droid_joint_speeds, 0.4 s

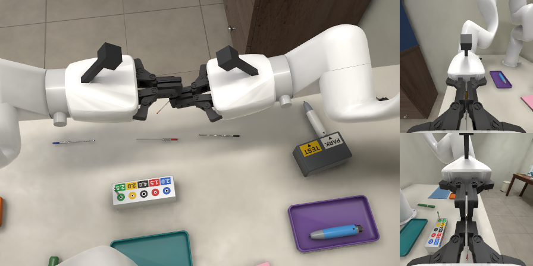R joints 8 27 33 120 107 53 -152, 412 174 191, -10 99 -14, 99 10 3, 3. L joints -26 -2 6 147 74 92 -148, 408 201 232, 10 -99 -12, -99 -10 -3, 3. Camera 77 166 768, 42 -2 -91, -5 -100 0

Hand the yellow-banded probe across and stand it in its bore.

[0.00, 0.00, 0.00, 0.00, 0.00, 0.00, 0.00, 1.00, 0.00, 0.00, 0.00, 0.00, 0.00, 0.00, 0.00, 0.78]
